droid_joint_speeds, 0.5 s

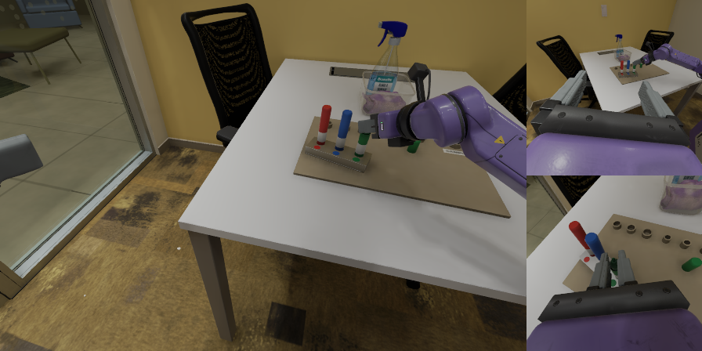R joints 143 90 59 117 52 69 14, 561 -409 837, 85 -1 -52, -1 -100 1, 17. L joints 121 87 109 134 111 43 -16, 375 141 1024, 57 -82 -7, -81 -55 -20, 94. Torso joints 401. Base. Camera 129 -22 1127, 73 -22 -64, -29 -96 0

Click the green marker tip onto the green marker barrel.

[0.07, -0.05, 0.06, -0.04, 0.06, 0.10, -0.07, 1.00, 0.00, 0.02, 0.01, 0.01, 0.02, 0.00, -0.02, 0.00, 0.000, 0.000, 0.000, 0.000]
